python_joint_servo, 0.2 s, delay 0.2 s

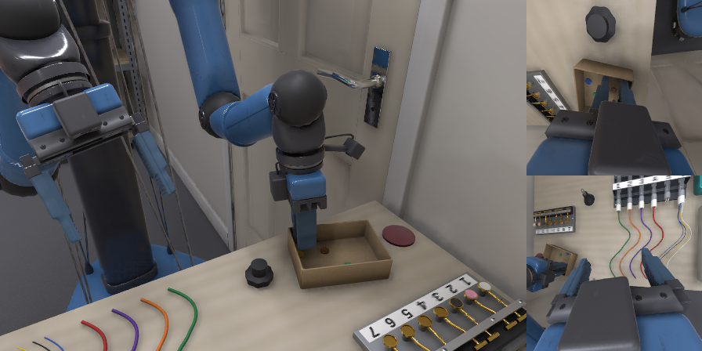R joints -12 20 130 0 -112 12, 557 -114 203, 59 13 -79, 4 -99 -13, 94. L joints -9 23 98 -2 -114 -109, 567 145 44, 12 2 -99, -89 45 -10, 21. Torso joints 590. Camera 916 -186 443, -70 50 -52, 58 81 0
right.servo_j([-0.209, 0.349, 2.261, 0.002, -1.956, 0.208])
right.gripper.move(0.094)
left.servo_j([-0.161, 0.401, 1.709, -0.041, -1.997, -1.895])
left.gripper.move(0.021)
torso.move(0.590)

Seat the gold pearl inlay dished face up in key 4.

left.servo_j([-0.158, 0.437, 1.563, -0.038, -1.987, -1.896])
